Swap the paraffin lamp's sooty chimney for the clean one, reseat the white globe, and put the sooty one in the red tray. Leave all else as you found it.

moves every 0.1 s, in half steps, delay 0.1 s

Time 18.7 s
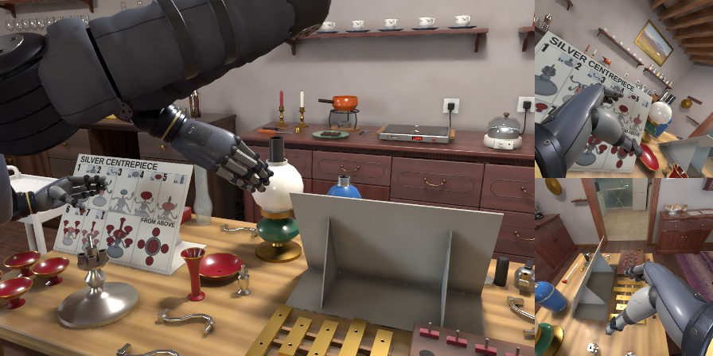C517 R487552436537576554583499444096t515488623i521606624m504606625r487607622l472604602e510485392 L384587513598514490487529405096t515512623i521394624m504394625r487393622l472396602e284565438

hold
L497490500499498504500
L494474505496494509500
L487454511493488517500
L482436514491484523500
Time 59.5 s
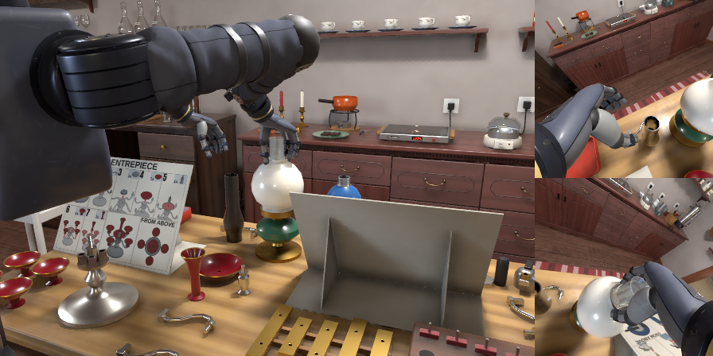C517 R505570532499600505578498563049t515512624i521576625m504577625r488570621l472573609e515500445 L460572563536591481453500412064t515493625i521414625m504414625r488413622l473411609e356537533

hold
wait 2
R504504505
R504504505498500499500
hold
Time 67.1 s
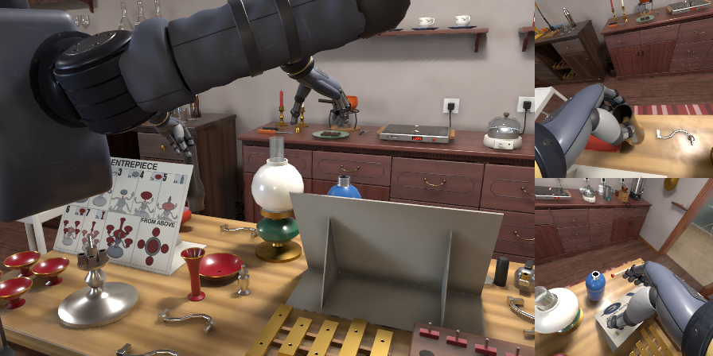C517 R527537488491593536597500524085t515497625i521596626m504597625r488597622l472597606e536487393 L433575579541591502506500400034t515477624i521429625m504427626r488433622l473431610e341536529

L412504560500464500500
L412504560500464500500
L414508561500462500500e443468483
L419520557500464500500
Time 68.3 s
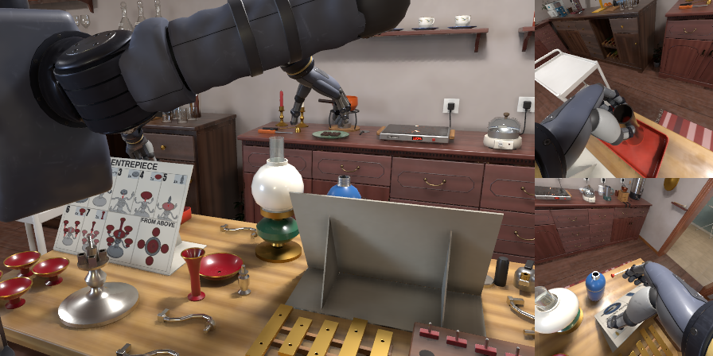C517 R527537488491593536597500524085t515497625i521596626m504597625r488597622l472597606e536487393 L403592598536591519547500412034t516477624i521429625m504427625r488433622l473431610e334538525

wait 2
L501506506t500495499i499503499m500502499
Lt499500500i500500501m500500501
Lt500501500i500498500m500498500r500498500l500498500
Lt500503500i500497500m500497500r500497500l500497500
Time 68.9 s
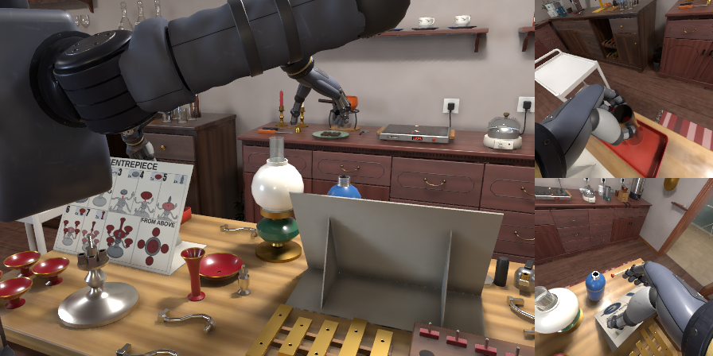C517 R527537488491593536597500524085t515497625i521596626m504597625r488597622l472597606e536487393 L403593598536591519547500411036t516478624i521428626m504427625r488433622l473431610e334538525

Lt500504500i500496500m500496500r500495500l500495500
Lt500508500i500494500m500494500r500489500l500489500
Lt500506500i500495500r500489500l500489500
L502504504m500497500
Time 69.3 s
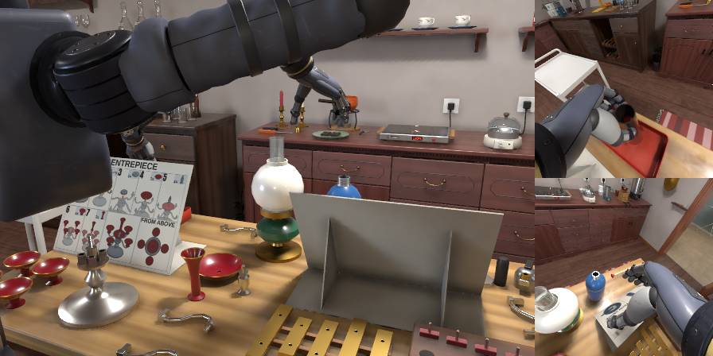C517 R527537488491593536597500524085t515497625i521596626m504597625r488597622l472597606e536487393 L403593598536591519547500412047t516484624i521422626m504422625r488425622l473422610e334538525

hold
Li500499500
L501494506t499502500i500497500m500498500r500497500l500498500
L501474506
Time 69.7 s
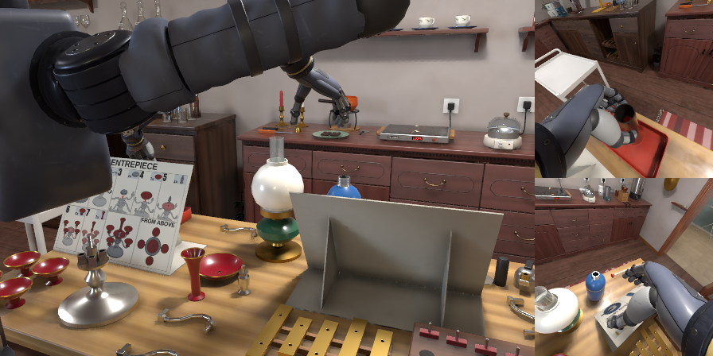C517 R527537488491593536597500524085t515497625i521596626m504597625r488597622l472597606e536487393 L403592598536591519547500412052t515487624i521419626m504420625r488419622l473417610e334538525

L501448506t500506500i500495500m500494500r500494500l500495500
L499426504t500505500i500496500
L492414501t500507500i500493500m500493500r500493500l500495499e447440491
L474414496t500505500l500496499
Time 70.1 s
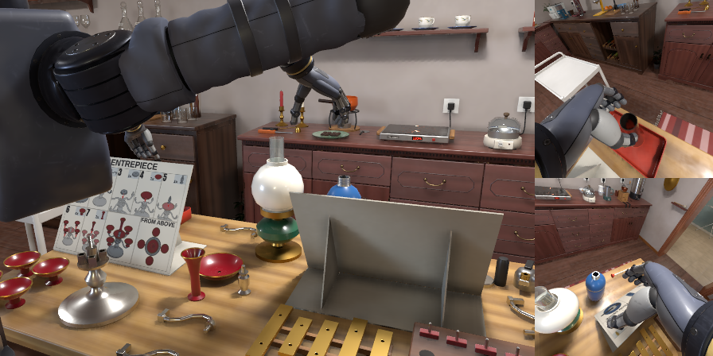C517 R527537488491593536597500524085t515497625i521596626m504597625r488597622l472597606e536487393 L402577598536591519547500412064t515492624i521414626m504413625r487413622l473411609e331532526

L458420489t500507500i500494500m500494500r500494500l500494498
L448428487i500496500
L452444487t500505500i500496500m500496500r500496500l500496498
L466460492
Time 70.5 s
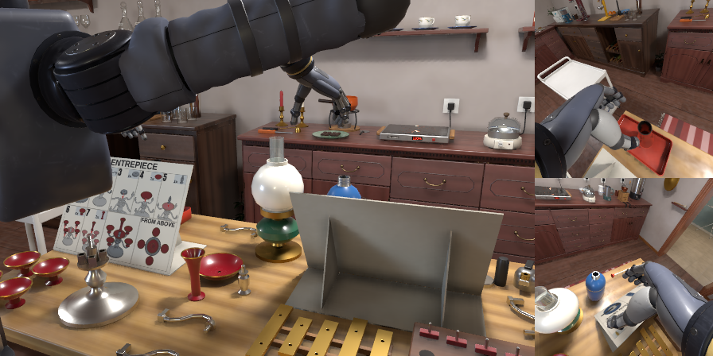C517 R527537488491593536597500524085t515497625i521596626m504597625r488597622l472597606e536487393 L392561594536591520547501412077t515499624i521407626m504407625r487407622l473406607e321523522

L481478499
hold
L501502506
hold
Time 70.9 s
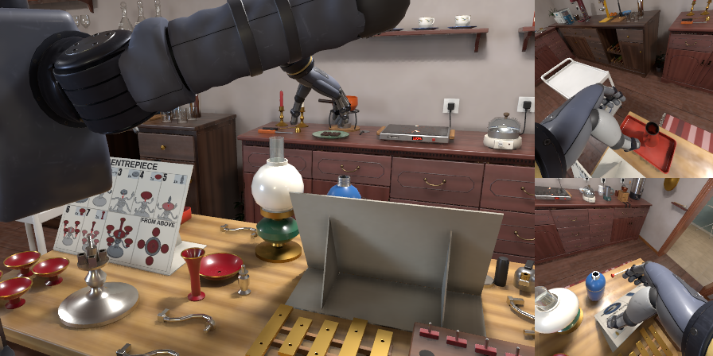C517 R527537488491593536597500524085t515497625i521596626m504597625r488597622l472597606e536487393 L389558593536591519547500411080t515501624i521406626m504406625r487405622l473408608e319521521

hold
hold
hold
hold
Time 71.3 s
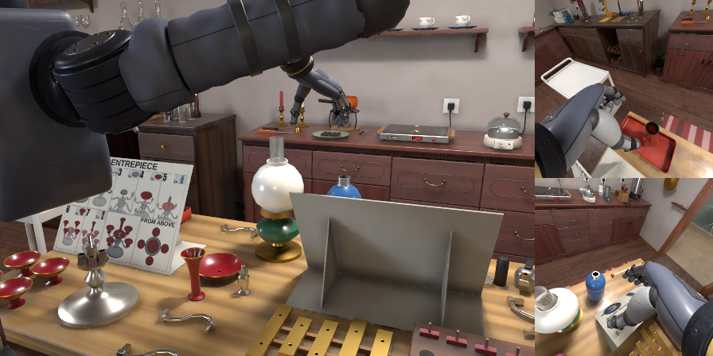C517 R527537488491593536597500524085t515497625i521596626m504597625r488597622l472597606e536487393 L389558593536591519547500411080t515501624i521406626m504406625r487405622l473408608e319521521

hold
hold
hold
hold
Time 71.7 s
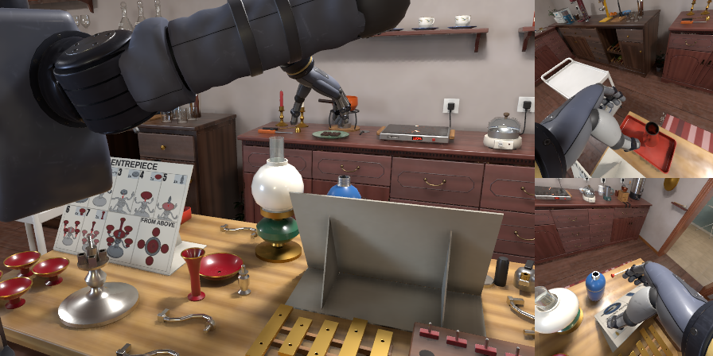C517 R527537488491593536597500524085t515497625i521596626m504597625r488597622l472597606e536487393 L389558593536591519547500411080t515501624i521406626m504406625r487405622l473408608e319521521

done
